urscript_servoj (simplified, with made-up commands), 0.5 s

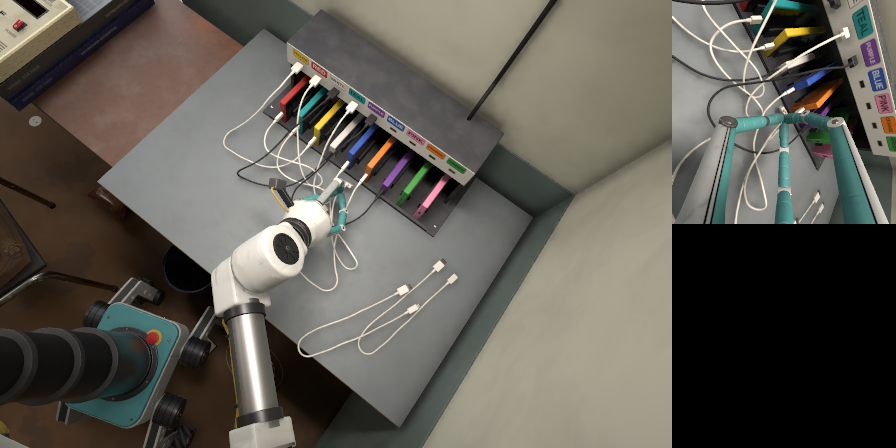R joints -24 53 -12 123 -3 -52 123, 500 -422 72, 73 -16 -67, 14 -92 37, 0, tips 0 -7 198, 5 3 197, -6 4 198. Torso joints 465. Base. Camera 180 -464 841, 32 3 -95, 33 -94 8
servoj([-0.4148, 0.9173, -0.2008, 2.1442, -0.0533, -0.9000, 2.1544])
rq_move(255)
set_thumb([0.000, -0.007, 0.198])
set_index([0.005, 0.003, 0.197])
set_middle([-0.006, 0.004, 0.198])
set_torso([0.465])
set_base([0.000, 0.000, 0.0000])

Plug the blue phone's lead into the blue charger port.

servoj([-0.5891, 1.0152, -0.0611, 2.2754, 0.0224, -0.8815, 2.1373])
set_thumb([0.000, -0.004, 0.197])
set_index([0.002, 0.001, 0.196])
set_middle([-0.002, 0.001, 0.196])
set_base([0.000, 0.000, -0.0001])
